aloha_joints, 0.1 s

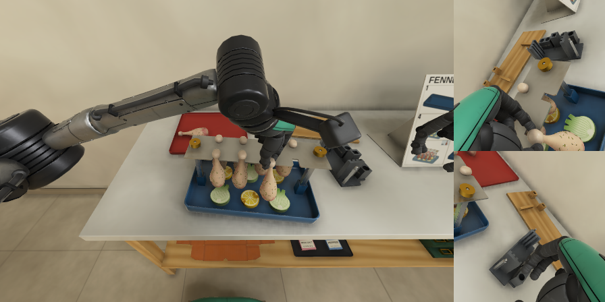R joints 88 113 -63 122 108 -65 -8, 386 -416 210, -1 0 -100, 94 33 -1, 35, tips 15 22 124, 23 72 125, 6 71 125, -10 40 66, -21 39 60. L joints 91 21 -70 119 61 -86 51, 401 -95 184, 0 0 -100, -75 66 0, 9, tips 15 -29 124, 16 -61 125, 7 -45 63, -10 -42 56, -22 -42 51. Torso joints 210. Base. Head 0 34. Camera 160 0 443, 72 0 -69, 0 -100 0
[1.588, 0.360, -1.222, 2.069, 1.067, -1.499, 0.890, 0.09, 0.015, -0.029, 0.124, 0.016, -0.061, 0.125, 0.007, -0.045, 0.063, -0.010, -0.042, 0.056, -0.022, -0.042, 0.051, 1.541, 1.965, -1.108, 2.128, 1.878, -1.135, -0.145, 0.36, 0.015, 0.022, 0.124, 0.023, 0.072, 0.125, 0.006, 0.071, 0.125, -0.010, 0.040, 0.066, -0.021, 0.039, 0.060, 0.210, 0.000, 0.000, 0.000, 0.002, 0.601]

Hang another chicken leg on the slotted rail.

[1.596, 0.361, -1.233, 2.030, 1.072, -1.471, 0.863, 0.00, 0.016, -0.040, 0.121, 0.017, -0.050, 0.122, 0.007, -0.045, 0.063, -0.010, -0.042, 0.057, -0.021, -0.041, 0.052, 1.540, 1.965, -1.110, 2.129, 1.878, -1.132, -0.145, 0.36, 0.015, 0.021, 0.124, 0.023, 0.072, 0.125, 0.006, 0.072, 0.125, -0.010, 0.040, 0.066, -0.021, 0.039, 0.060, 0.211, 0.000, 0.000, 0.000, -0.001, 0.601]
